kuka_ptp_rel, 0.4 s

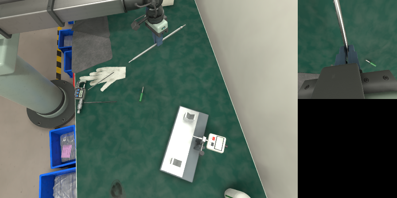R joints -84 97 209 222 -5 -91 -34, 175 941 145, 11 10 -99, 88 45 14, 9. Camera 685 824 781, -35 4 -93, 17 99 -2

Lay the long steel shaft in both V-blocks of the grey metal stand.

PTP_REL {A1 5.07, A2 0.26, A3 -16.9, A4 -17.3, A5 -3.32, A6 8.71, A7 -13.18}
GRIP(0.0)
